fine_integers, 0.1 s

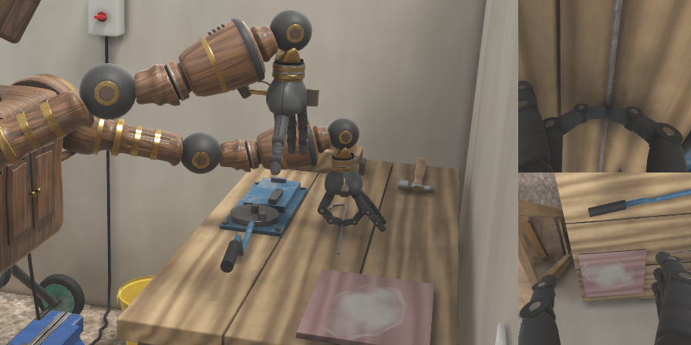R 666 23 309, 0 0 -100, 0 100 0, 126, tips 0 -75 145, 23 74 147, 0 74 147, -23 74 147. L 741 462 19, 8 1 -100, -99 -9 -8, 0, tips 0 12 129, 23 -94 136, 0 -5 131, -23 -95 135. Camera 944 -1423 728, -21 93 -30, 97 23 4
66611,2258,30937,-18,-31408,4,12610,0,-7530,14509,2303,7363,14674,0,7363,14674,-2303,7363,14674,74094,46164,1923,-22746,20786,-814,0,0,1231,12863,2303,-9449,13609,0,-526,13073,-2303,-9509,13538

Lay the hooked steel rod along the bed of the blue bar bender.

66618,2267,30922,-9,-31407,4,12610,0,-7528,14510,2303,7360,14675,0,7360,14675,-2303,7360,14675,74129,46173,2860,-22750,20793,-802,0,0,631,12563,2303,-9603,13539,0,274,12673,-2303,-9120,13776
